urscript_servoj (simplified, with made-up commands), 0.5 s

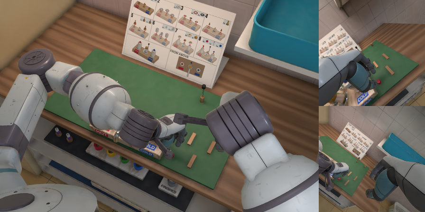R joints 147 45 -73 119 91 -85 49, 620 -53 366, 1 0 -100, 88 47 0, 42, tips 21 27 153, 30 89 155, 5 90 155. L joints 114 50 -73 136 52 -102 89, 619 128 83, 0 -1 -100, -98 -20 0, 21, tips 21 -37 153, 34 -79 154, 9 -79 155. Torso joints 278. Base. Camera 237 -276 1043, 38 46 -80, 76 -65 -1
right: servoj([2.5743, 0.7887, -1.2767, 2.0747, 1.5871, -1.4915, 0.8527])
right: rq_move(165)
right: set_thumb([0.021, 0.027, 0.153])
right: set_index([0.030, 0.089, 0.155])
right: set_middle([0.005, 0.090, 0.155])
left: servoj([1.9904, 0.8757, -1.2827, 2.3794, 0.9056, -1.7777, 1.5517])
left: rq_move(209)
left: set_thumb([0.021, -0.037, 0.153])
left: set_index([0.034, -0.079, 0.154])
left: set_middle([0.009, -0.079, 0.155])
set_torso([0.278])
set_base([0.000, 0.000, 0.0000])

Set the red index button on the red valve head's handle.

right: set_thumb([0.022, 0.027, 0.153])
left: servoj([1.9586, 0.8796, -1.3234, 2.3782, 0.8485, -1.7467, 1.5635])
left: rq_move(208)
set_base([0.000, 0.000, -0.0003])
